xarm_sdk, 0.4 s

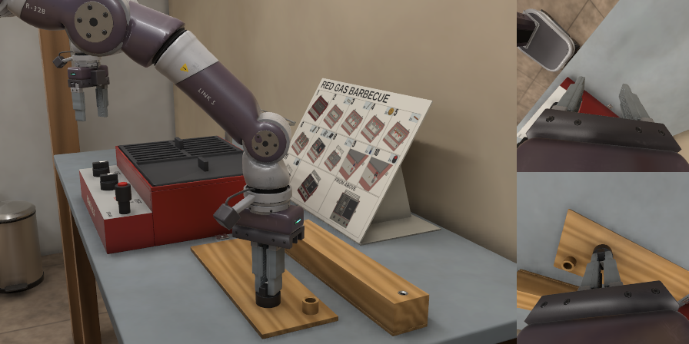R 529 -441 38, 0 0 -100, -60 80 0, 11. L 396 378 178, -1 0 -100, 82 57 -1, 64. Base. Camera 203 -1186 439, 37 89 -27, 92 -39 -2
right.set_servo_cartesian([529.4, -441.4, 38.3, 179.8, 0.0, -143.0])
right.set_gripper_position(97)
left.set_servo_cartesian([396.3, 377.9, 178.1, -179.5, 0.0, 124.5])
left.set_gripper_position(578)
base.move(0.0, 0.0, 0.0)

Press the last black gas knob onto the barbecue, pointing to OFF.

right.set_servo_cartesian([528.5, -438.3, 56.0, 179.6, 0.0, -144.0])
right.set_gripper_position(0)
left.set_servo_cartesian([396.4, 377.7, 178.2, -179.5, 0.0, 124.5])
